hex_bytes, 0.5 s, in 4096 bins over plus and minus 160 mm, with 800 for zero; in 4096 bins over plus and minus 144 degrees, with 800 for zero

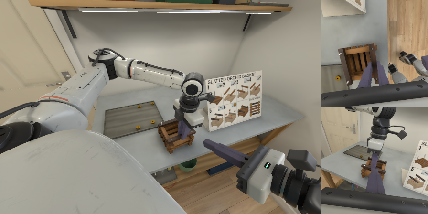R 167 340 204, -51 42 75, 82 0 57, 0. L 100 418 297, 0 100 0, 39 0 -92, 17. Base. Head 43 40. Camera 520, 0 64 77, 100 0 0

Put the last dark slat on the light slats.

800800800800800800FFF800802877800800800FFF800800800800800
